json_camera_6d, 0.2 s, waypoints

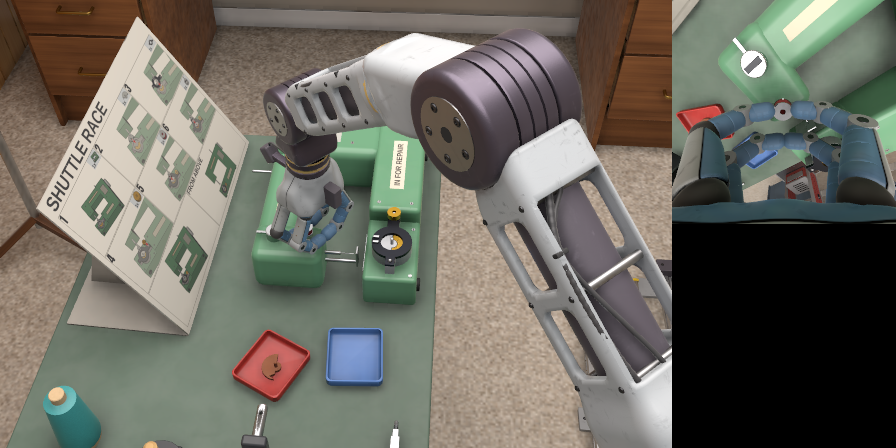R -31 18 1188, 4 65 76, 67 -58 47, 15, tips 18 -16 131, 18 15 131, -18 6 127, -18 -7 127. Base. Camera 999, -4 -66 -75
{"arm": {"position": [-0.031, 0.018, 1.188], "rotation": [-0.741, -0.489, 0.461, 0.671, -0.578, 0.465], "gripper": 0.015, "thumb": [0.018, -0.016, 0.131], "index": [0.018, 0.015, 0.131], "middle": [-0.018, 0.006, 0.127], "ring": [-0.018, -0.007, 0.127]}, "base": [0.000, 0.000, 0.000]}

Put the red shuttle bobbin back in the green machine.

{"arm": {"position": [0.003, 0.016, 1.177], "rotation": [-0.740, -0.488, 0.463, 0.671, -0.577, 0.465], "gripper": 0.000, "thumb": [0.018, -0.009, 0.127], "index": [0.018, 0.004, 0.125], "middle": [-0.018, 0.003, 0.125], "ring": [-0.018, -0.004, 0.125]}, "base": [0.000, 0.000, 0.000]}
